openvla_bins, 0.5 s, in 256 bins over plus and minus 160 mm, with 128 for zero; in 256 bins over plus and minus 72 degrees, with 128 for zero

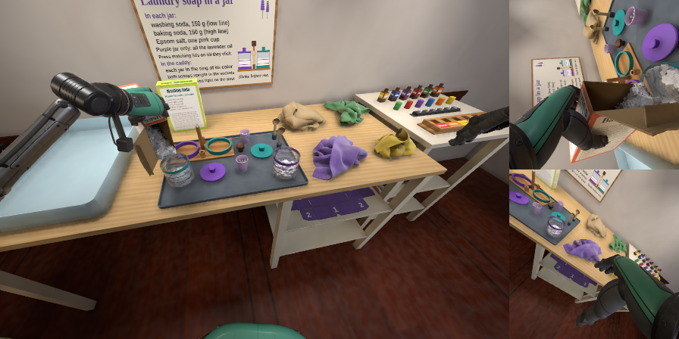R 411 -18 308, 0 72 70, -20 -68 70, 96, tips 15 -12 123, 21 106 124, 4 106 125, -13 107 122, -28 104 102. L -317 -155 544, -48 6 88, -78 43 -45, 55, tips 15 -5 124, 22 -75 126, 4 -75 125, -12 -75 122, -28 -88 110. Base. Head 3 37. Camera 497, -1 -72 -70

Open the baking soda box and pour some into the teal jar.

128 128 128 128 128 128 255 128 128 128 128 128 128 128 128 128 128 128 128 128 128 128 127 128 128 128 128 128 105 128 127 128 128 128 128 128 128 128 128 128 128 128 128 128 128 128 128 128 128
